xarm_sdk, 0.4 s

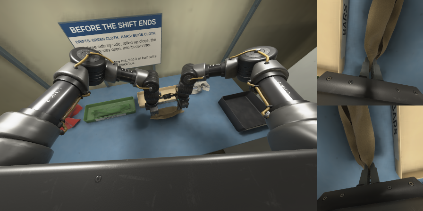R 496 -165 43, 1 0 -100, 98 19 1, 4. L 460 15 43, 0 0 -100, -98 -19 0, 7. Base. Head -3 57. Camera 117 -4 670, 54 -3 -84, -5 -100 0
right.set_servo_cartesian([495.7, -164.7, 43.4, 179.6, 0.2, 101.1])
right.set_gripper_position(31)
left.set_servo_cartesian([460.3, 14.8, 43.5, -179.8, 0.1, -79.3])
left.set_gripper_position(57)
base.move(0.0, 0.0, 0.0)
head.move(-2.9, 57.4)

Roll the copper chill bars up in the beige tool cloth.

right.set_servo_cartesian([497.4, -164.8, 43.0, 179.8, 0.1, 101.1])
right.set_gripper_position(10)
left.set_servo_cartesian([461.8, 14.8, 42.8, -179.9, 0.2, -79.3])
left.set_gripper_position(61)
base.move(0.1, 0.0, -0.1)
